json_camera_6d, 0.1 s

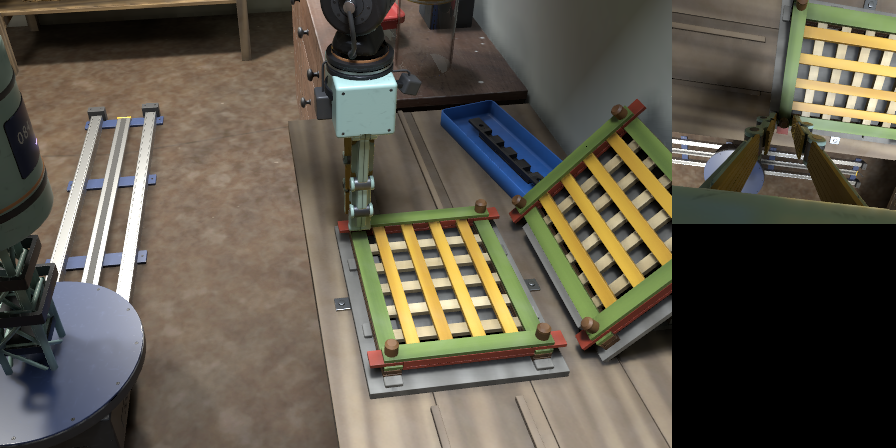R 33 -25 1060, 1 78 63, 14 62 -77, 32. Camera 706, -1 -78 -63
{"arm": {"position": [0.033, -0.025, 1.060], "rotation": [0.991, -0.091, 0.103, 0.137, 0.621, -0.772], "gripper": 0.032}}

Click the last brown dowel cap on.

{"arm": {"position": [0.034, -0.025, 1.059], "rotation": [0.991, -0.090, 0.104, 0.137, 0.620, -0.773], "gripper": 0.034}}
